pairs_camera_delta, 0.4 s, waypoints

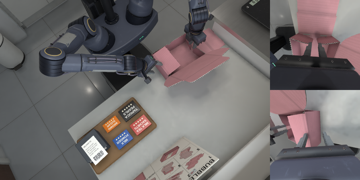R 112 -116 1087, 63 -1 78, -60 64 49, 54. L 307 -242 1098, 14 36 92, 51 77 -38, 22. Base. Camera 1051, -14 -36 -92

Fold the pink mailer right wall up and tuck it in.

R: position x=+8 y=-1 z=+13 rotation rx=-8.4 ry=-5.1 rz=+5.6 grip=-7 | L: position x=+1 y=+0 z=+4 rotation rx=+0.0 ry=-0.3 rz=+0.1 grip=-1 | base forward=+0 left=+0 turn_left=+0.0
